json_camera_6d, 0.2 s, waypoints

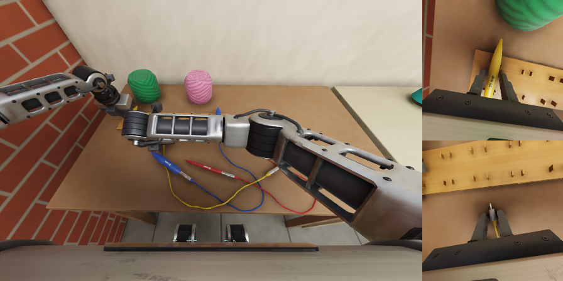R -178 6 530, -5 18 98, 100 -8 6, 22. L -344 -102 599, 1 35 93, 100 2 -1, 32. Base. Head 0 54. Camera 450, 0 -59 -81
{"right": {"position": [-0.178, 0.006, 0.530], "rotation": [-0.086, -0.980, 0.179, 0.995, -0.076, 0.064], "gripper": 0.022}, "left": {"position": [-0.344, -0.102, 0.599], "rotation": [0.024, -0.935, 0.355, 1.000, 0.020, -0.015], "gripper": 0.032}, "base": [0.000, 0.000, 0.000], "head": [0.000, 0.944]}

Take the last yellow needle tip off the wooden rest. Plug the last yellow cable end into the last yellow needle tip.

{"right": {"position": [-0.178, 0.006, 0.531], "rotation": [-0.089, -0.980, 0.179, 0.995, -0.079, 0.061], "gripper": 0.022}, "left": {"position": [-0.344, -0.102, 0.598], "rotation": [0.024, -0.935, 0.354, 1.000, 0.020, -0.015], "gripper": 0.032}, "base": [0.000, 0.000, 0.000], "head": [0.000, 0.943]}
